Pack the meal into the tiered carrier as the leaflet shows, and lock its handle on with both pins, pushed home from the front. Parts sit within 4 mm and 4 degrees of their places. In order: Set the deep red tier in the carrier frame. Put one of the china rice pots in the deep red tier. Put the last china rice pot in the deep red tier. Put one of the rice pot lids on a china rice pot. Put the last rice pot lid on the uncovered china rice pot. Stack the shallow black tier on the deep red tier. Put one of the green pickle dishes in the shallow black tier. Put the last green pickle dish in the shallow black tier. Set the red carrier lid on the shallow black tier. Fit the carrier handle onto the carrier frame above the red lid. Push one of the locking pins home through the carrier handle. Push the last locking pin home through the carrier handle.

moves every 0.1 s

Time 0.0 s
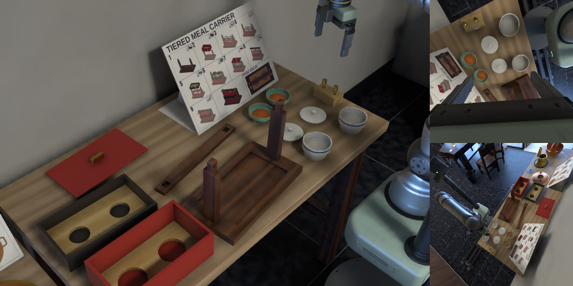C542 R583689562500600501546501411110e642634493

hold
R496502493499502501500
R489506482499506501500
R481510467498511502500
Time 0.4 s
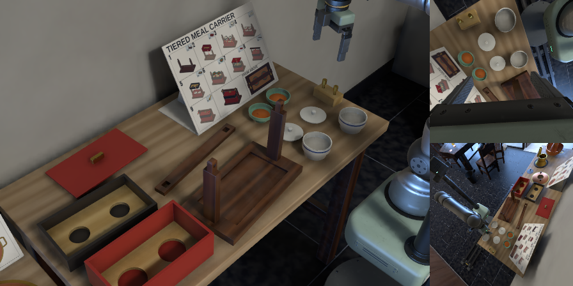C542 R580690556499600500541500409110e643634492

R474513454496516504500
R470514447494519504500
R468513446493520504460
R467512446492521504460
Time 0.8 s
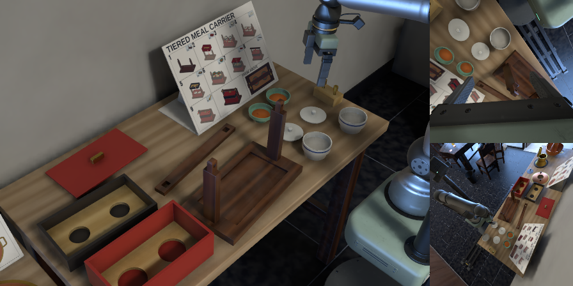C542 R567696533492599492513494401091e646634487

R467511446491523504460
R466511448490525504460
R466509449489525503463
R468509452488526502500
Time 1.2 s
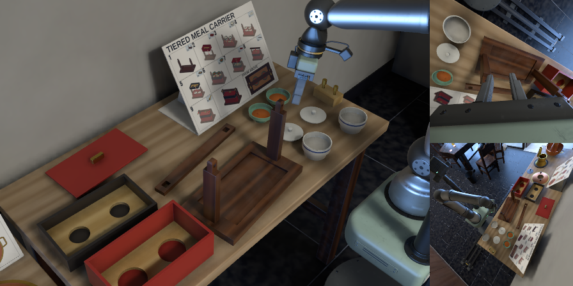C542 R552701510483597482476479405030e645634485

R468509455487526502500
R469508457486526501500
R469507459486526500500
R470507461486526499500
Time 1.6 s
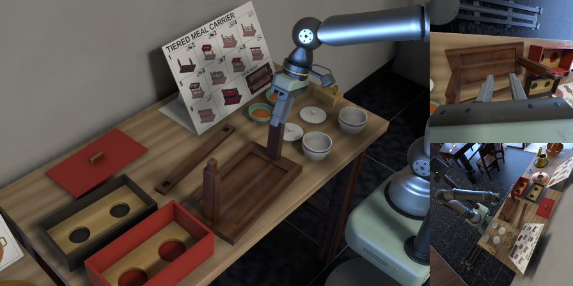C542 R539705491474592472442462428030e642634487

R471507461485526499500
R470508462484525498500
R470508462484525497500
R469508463484525496500
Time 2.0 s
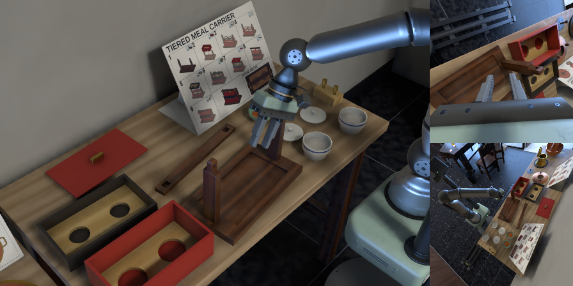C542 R527708474466586463419453466030e635635491

R469508462484524496500
R468510462484523495500
R467510461483523495500
R465512459482523494500
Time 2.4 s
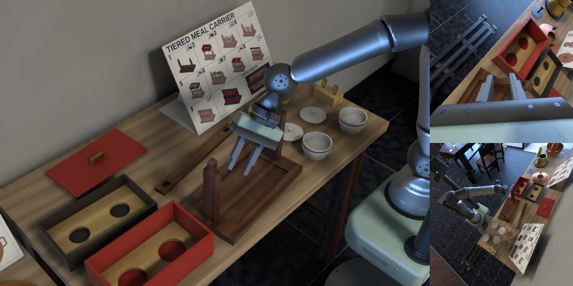C542 R513713456459579455410458508030e624637496

R463514458482523494500
R461517457483522494500
R461519456483521493500
R460523456484519493500
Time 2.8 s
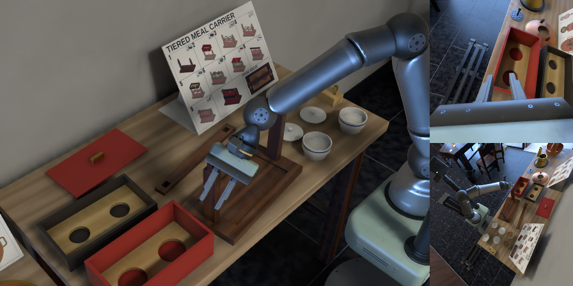C542 R497721437452572450415476546030e606643496

R460526457485517494500
R462530459486515495500
R464534462487513495500
R471531470489511496500
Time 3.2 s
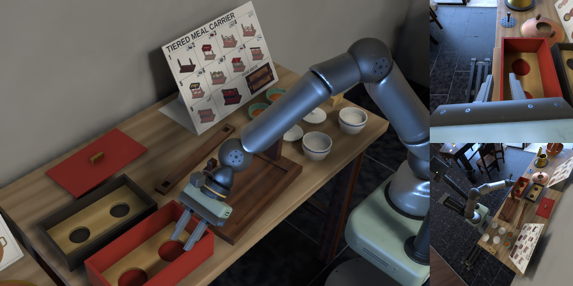C542 R481734419448567446425495566030e586654489

R480524480492508498500
R489514490496504500500
hold
R498500500499500500500
